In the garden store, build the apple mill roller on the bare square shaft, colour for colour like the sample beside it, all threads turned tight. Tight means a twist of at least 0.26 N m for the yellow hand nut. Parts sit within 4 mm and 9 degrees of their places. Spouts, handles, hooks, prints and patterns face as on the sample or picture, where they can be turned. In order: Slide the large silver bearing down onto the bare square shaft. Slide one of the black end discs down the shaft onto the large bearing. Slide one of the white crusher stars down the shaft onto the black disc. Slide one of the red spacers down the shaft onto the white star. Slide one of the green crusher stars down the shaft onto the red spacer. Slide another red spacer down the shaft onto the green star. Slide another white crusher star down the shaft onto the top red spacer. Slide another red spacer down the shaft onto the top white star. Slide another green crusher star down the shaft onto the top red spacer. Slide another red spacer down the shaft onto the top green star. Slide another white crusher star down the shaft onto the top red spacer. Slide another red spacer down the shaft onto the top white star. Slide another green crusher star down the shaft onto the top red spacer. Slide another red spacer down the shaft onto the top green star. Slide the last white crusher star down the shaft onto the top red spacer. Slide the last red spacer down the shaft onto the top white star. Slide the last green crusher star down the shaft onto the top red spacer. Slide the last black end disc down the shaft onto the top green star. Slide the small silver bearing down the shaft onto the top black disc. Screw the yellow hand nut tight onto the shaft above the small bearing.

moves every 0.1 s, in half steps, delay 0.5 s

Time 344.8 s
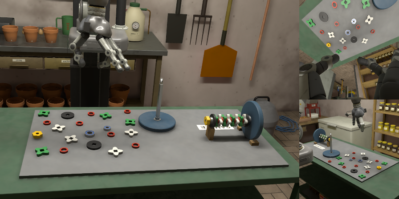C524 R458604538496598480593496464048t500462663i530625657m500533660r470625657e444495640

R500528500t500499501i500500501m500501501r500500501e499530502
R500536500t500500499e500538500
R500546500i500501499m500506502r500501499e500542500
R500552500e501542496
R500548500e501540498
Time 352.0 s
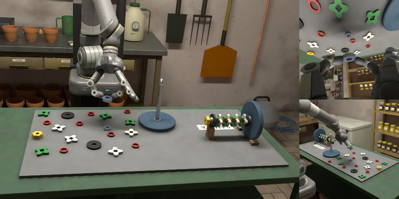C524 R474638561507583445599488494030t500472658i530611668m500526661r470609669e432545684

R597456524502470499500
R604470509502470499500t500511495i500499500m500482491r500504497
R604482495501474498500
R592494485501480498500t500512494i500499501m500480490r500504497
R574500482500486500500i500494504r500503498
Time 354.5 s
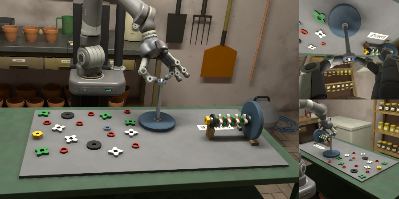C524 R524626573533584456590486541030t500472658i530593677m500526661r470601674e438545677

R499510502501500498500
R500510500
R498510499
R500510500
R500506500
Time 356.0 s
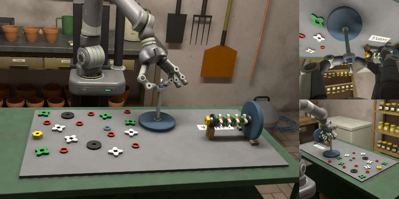C524 R524636574534583456590485541030t500472658i530594677m500526661r470597676e440545675

R500562500t500515493m500476487
R500550500m500475486
R500534500
R500520500t500511495m500482491
R500510500t500504499m500494498
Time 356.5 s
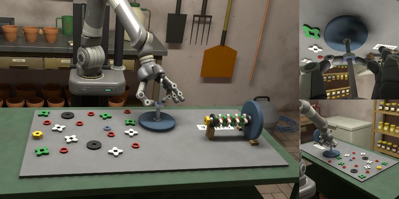C524 R524656574534583456590485541030t500472658i530595676m500526661r470595677e447546669

Rt500499500m500501500
R501502498t500498500m500502500
Rt500496500m500504500
Rt500495500m500505500
Rt500495500i500514493m500505500r500514493
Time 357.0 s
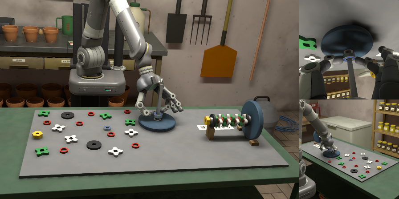C524 R524664574534583456590485541030t500472658i530595676m500526661r470594676e450547665

Rt500497500i500520489m500503499r500517491
Rm500501499r500517490
Ri500515490r500516489
Ri500512491r500513490
Rr500509492
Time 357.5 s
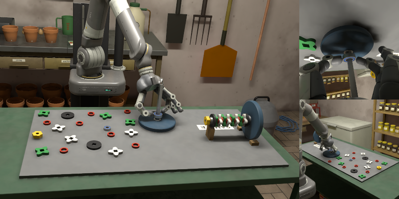C524 R524664574534583457590485541040t500468658i530598675m500531661r470598675e450547665

Ri500504496r500505496
Ri500502498
Ri500503498r500501499
Ri500504496
R502496499498500508500i500502498r500501499
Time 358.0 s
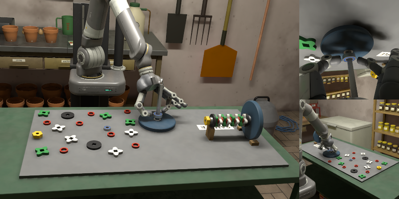C524 R524664573534583456590485541042t500466658i530623659m500532660r470622659e450547665

R506492495494500515500r500505496
R508490494489500516500r500505496
R507488492489500516500t500505500m500496500r500502498e524502511
R504490495493500510500t500506500m500489500
R502494499
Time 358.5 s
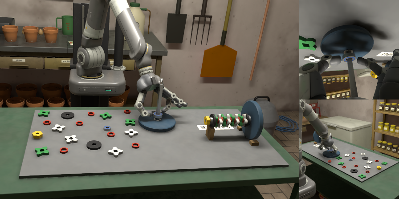C524 R524664573532584456590487541042t500466658i530625657m500532660r470621660e451547665

R499498498t500504500m500495500r500501499
R500504500m500497500
R501510502t500503500
R500514500t500503500
R500516500t500499500
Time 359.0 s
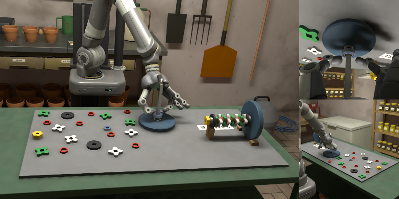C524 R525662572523584450591500542032t500470658i530625657m500525660r470623658e455548667

R500522500t500503498i500497503m500493497r500500499
R499524502t500507497i500493506m500486494r500496503
R498524501t500510496i500493506m500485493r500493506
R498522501t500507498i500492506m500490496r500493505
R496524501t500503501i500492506m500496501r500495504
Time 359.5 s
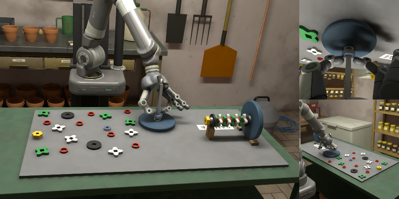C524 R525663572523583450591500542023t500474657i530625657m500521659r470623659e456548667

R496530501t500501502i500492506m500499502r500495503
R498532499t500499502i500492505m500500502r500494504
R498536499t500498504i500492505m500501503r500496503
R498542499t500497504i500496503m500502503
R498542501i500498501m500503504r500503498
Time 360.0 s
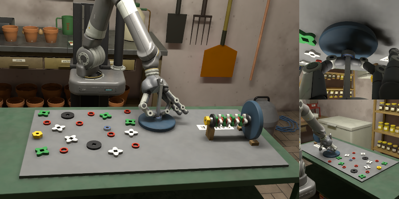C524 R526666572524583450591500542008t500480654i530615665m500512655r470612667e458549665

Ri500503498r500508494
Rt500496506i500506495m500504505r500509493
Ri500508494r500510493
Ri500508494r500509493
R496532499t500498503i500502499m500502503r500503498
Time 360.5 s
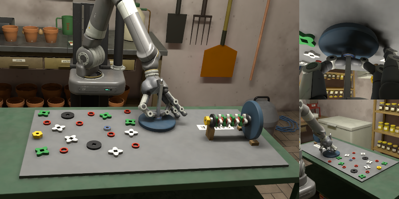C524 R526667572524583449591500543009t500480652i530606671m500513655r470607671e459549665

R496514499t500499500i500495504m500499500r500495504
R496502499t500498500m500501500r500495504
R497492497t500497500m500503500r500495504
R497490497t500496500m500504500
R498492499t500495502i500504497m500508502r500502498
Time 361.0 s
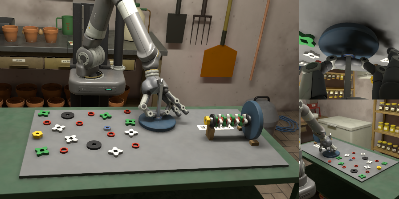C524 R526667572523583450591500542009t500480652i530614665m500513654r470618663e459549665

R500498500t500495504i500510493m500510504r500508494
Rt500496504i500512491m500508504r500510492
Rt500497504i500510492r500509493
R499496504t500492503i500507494m500508502r500506495
R495486509t500488506m500513507
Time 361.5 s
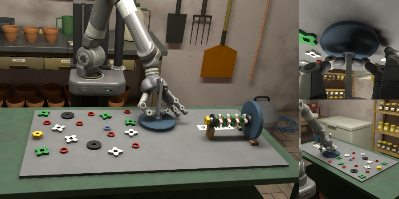C524 R525666572523584450591500542016t500477652i530608669m500517655r470611668e457549666

R489482524t500488507i500503498r500502498
R478484548
R458490552
R435494537r500503497
R416498511i500501499r500503497
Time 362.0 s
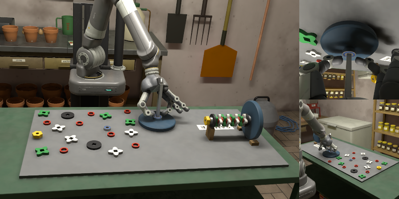C524 R525664573523584450591500542041t500467658i530623658m500531661r470623658e456548667

R402500486i500502498
R399500467
R401500455504502501500
R413502450507504504500
R433502445512504508500r500504496
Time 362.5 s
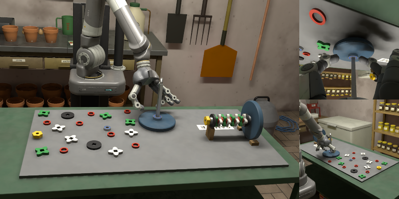C524 R513661582524583450591500542055t500459665i530623659m500538666r470622659e443545674

R447502445516506509500
R450500436520506510500
R448500420526508512500
R453502409528508512500e606530414
R463504406526508512500e599544402
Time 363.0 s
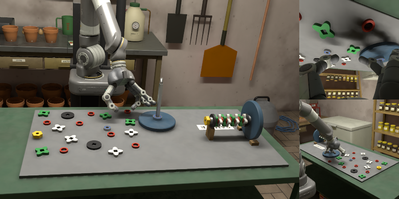C524 R487661572521586453591499541055t500459664i530623659m500538666r470622659e433545676

R468502408524508509500e581554394
R470504408524508509500
R476504410524506509500
R481504413523506507500
R485504416519506506500
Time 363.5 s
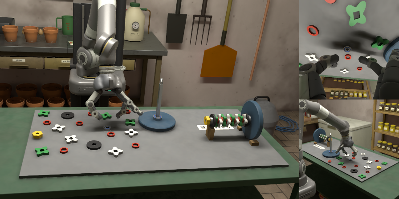C524 R473662549509596475594500534055t500459664i530623659m500538666r470622659e459551655

R490502435512504503500
R495502459504502501500
R497498480
hold
hold
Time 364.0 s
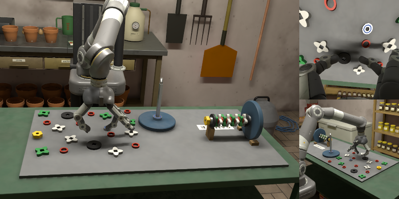C524 R466663527501600496596500528055t500459664i530623659m500538666r470622659e469567629

hold
hold
hold
R500506500
R501516502e509506498
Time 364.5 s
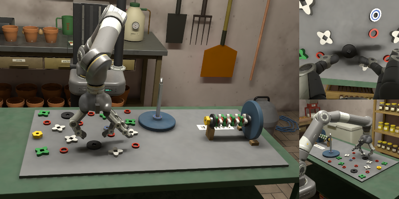C524 R465663519500600500596500527055t500459664i530623659m500538666r470622659e468577616

R501530502e511508497
R499540502e508510494
R500534500
R500522500t500502497i500502498m500498496r500503498
R499512502t500502499m500498500
R499508502t500504499i500499500m500495499r500499500
